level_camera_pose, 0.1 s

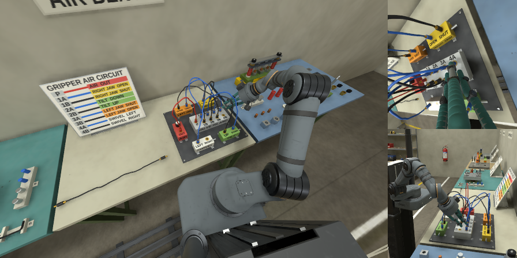R 206 595 599, -52 81 26, 71 25 66, 25. Base. Head -13 55. Camera 715, 0 82 57, 100 0 0
R552649400448581526571525566025 B500500500 E500500

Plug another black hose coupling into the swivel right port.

R558640397452584525571521568025
